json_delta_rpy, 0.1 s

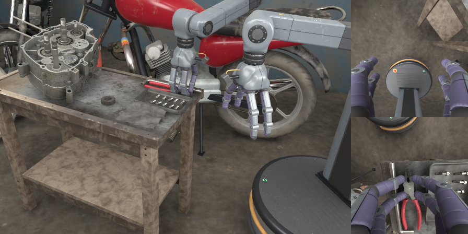R 525 -328 678, 1 -1 -100, 71 70 0, 14, tips 22 -19 175, 22 14 175, -22 20 174, -22 -17 174. L 452 5 735, 0 0 -100, 0 -100 0, 151, tips 22 88 176, 22 -88 176, -22 -88 176, -22 88 176. Camera 943 741 1248, -29 -80 -52, -94 33 2

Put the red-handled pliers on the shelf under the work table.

{"right": {"grip": 0.00}}
